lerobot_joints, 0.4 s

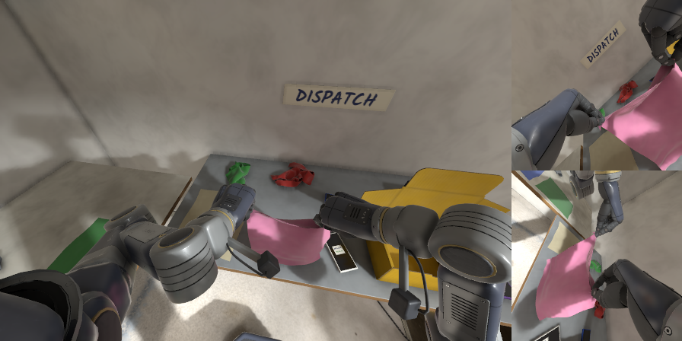R joints 44 44 -43 136 62 -102 -20, 374 -111 296, 39 0 -92, 35 92 15, 0, tips 14 48 122, 17 59 124, 7 45 63, -10 43 56, -22 42 51. L joints 28 59 -75 144 10 -115 60, 381 84 303, 42 0 -91, -89 18 -42, 0, tips 13 -50 123, 22 -50 126, 3 -51 127, -13 -47 122, -28 -49 109. Torso joints 617. Base. Head 10 42. Camera 115 14 685, 73 13 -67, 17 -98 0
{"right_j1.pos": 43.6, "right_j2.pos": 44.1, "right_j3.pos": -42.7, "right_j4.pos": 136.1, "right_j5.pos": 62.2, "right_j6.pos": -101.6, "right_j7.pos": -20.4, "right_grip.pos": 0, "right_thumb_x.pos": 14.5, "right_thumb_y.pos": 48.2, "right_thumb_z.pos": 122.5, "right_index_x.pos": 16.6, "right_index_y.pos": 58.8, "right_index_z.pos": 124.1, "right_middle_x.pos": 6.7, "right_middle_y.pos": 44.8, "right_middle_z.pos": 62.8, "right_ring_x.pos": -10.1, "right_ring_y.pos": 43.1, "right_ring_z.pos": 55.8, "right_little_x.pos": -21.9, "right_little_y.pos": 41.7, "right_little_z.pos": 50.5, "left_j1.pos": 28.0, "left_j2.pos": 59.5, "left_j3.pos": -75.5, "left_j4.pos": 144.5, "left_j5.pos": 10.3, "left_j6.pos": -115.2, "left_j7.pos": 59.9, "left_grip.pos": 0, "left_thumb_x.pos": 13.5, "left_thumb_y.pos": -50.0, "left_thumb_z.pos": 123.2, "left_index_x.pos": 22.0, "left_index_y.pos": -50.2, "left_index_z.pos": 125.6, "left_middle_x.pos": 2.9, "left_middle_y.pos": -51.2, "left_middle_z.pos": 127.5, "left_ring_x.pos": -12.7, "left_ring_y.pos": -47.2, "left_ring_z.pos": 121.9, "left_little_x.pos": -27.6, "left_little_y.pos": -49.3, "left_little_z.pos": 109.0, "t1.pos": 616.8, "forward.pos": 0.0, "left.pos": 0.0, "turn_left.pos": 0.0, "pan.pos": 10.0, "tilt.pos": 42.1}

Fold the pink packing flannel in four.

{"right_j1.pos": 43.5, "right_j2.pos": 44.2, "right_j3.pos": -42.6, "right_j4.pos": 136.0, "right_j5.pos": 62.3, "right_j6.pos": -101.7, "right_j7.pos": -20.3, "right_grip.pos": 0, "right_thumb_x.pos": 21.3, "right_thumb_y.pos": 85.1, "right_thumb_z.pos": 97.1, "right_index_x.pos": 23.7, "right_index_y.pos": 21.3, "right_index_z.pos": 101.3, "right_middle_x.pos": 6.7, "right_middle_y.pos": 44.8, "right_middle_z.pos": 62.7, "right_ring_x.pos": -10.7, "right_ring_y.pos": 42.7, "right_ring_z.pos": 55.4, "right_little_x.pos": -21.5, "right_little_y.pos": 41.7, "right_little_z.pos": 50.4, "left_j1.pos": 28.0, "left_j2.pos": 59.5, "left_j3.pos": -75.4, "left_j4.pos": 144.5, "left_j5.pos": 10.3, "left_j6.pos": -115.2, "left_j7.pos": 59.9, "left_grip.pos": 0, "left_thumb_x.pos": 21.5, "left_thumb_y.pos": -89.9, "left_thumb_z.pos": 97.2, "left_index_x.pos": 18.1, "left_index_y.pos": -24.1, "left_index_z.pos": 111.6, "left_middle_x.pos": 5.5, "left_middle_y.pos": -33.7, "left_middle_z.pos": 117.5, "left_ring_x.pos": -12.7, "left_ring_y.pos": -47.9, "left_ring_z.pos": 122.0, "left_little_x.pos": -27.7, "left_little_y.pos": -50.1, "left_little_z.pos": 109.0, "t1.pos": 616.8, "forward.pos": 0.0, "left.pos": 0.0, "turn_left.pos": 0.0, "pan.pos": 10.0, "tilt.pos": 42.1}
